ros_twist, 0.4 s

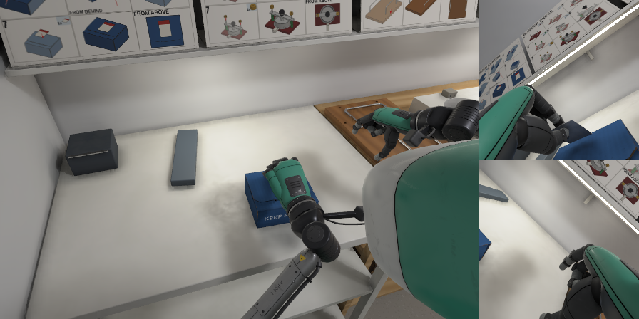R 584 -268 958, 33 8 -94, 91 25 34, 50, tips 15 3 124, 15 91 125, 6 44 74, -10 40 66, -21 39 60. L 562 -27 934, 80 -3 -59, -60 -5 -80, 0, tips 15 -40 124, 17 -51 125, 6 -44 67, -10 -41 60, -22 -41 53. Base. Camera 83 210 1406, 74 -21 -63, -28 -96 0

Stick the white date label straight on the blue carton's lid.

right_twist: {linear: {x: 0.000, y: 0.000, z: 0.000}, angular: {x: 0.00, y: 0.00, z: 0.00}}
right_gripper: {position: 0.050}
right_thumb: {thumb_x: 0.000, thumb_y: 0.000, thumb_z: 0.000}
right_index: {index_x: 0.000, index_y: 0.000, index_z: 0.000}
right_middle: {middle_x: 0.000, middle_y: 0.000, middle_z: 0.000}
right_ring: {ring_x: 0.000, ring_y: 0.000, ring_z: 0.000}
right_little: {little_x: 0.000, little_y: 0.000, little_z: 0.000}
left_twist: {linear: {x: 0.003, y: -0.009, z: -0.057}, angular: {x: -0.02, y: 0.25, z: 0.04}}
left_gripper: {position: 0.000}
left_thumb: {thumb_x: 0.000, thumb_y: 0.000, thumb_z: 0.000}
left_index: {index_x: 0.000, index_y: 0.000, index_z: 0.000}
left_middle: {middle_x: 0.000, middle_y: 0.000, middle_z: 0.000}
left_ring: {ring_x: 0.000, ring_y: 0.000, ring_z: 0.000}
left_little: {little_x: 0.000, little_y: 0.000, little_z: 0.000}
cmd_vel: {linear: {x: 0.000, y: 0.000}, angular: {z: 0.000}}
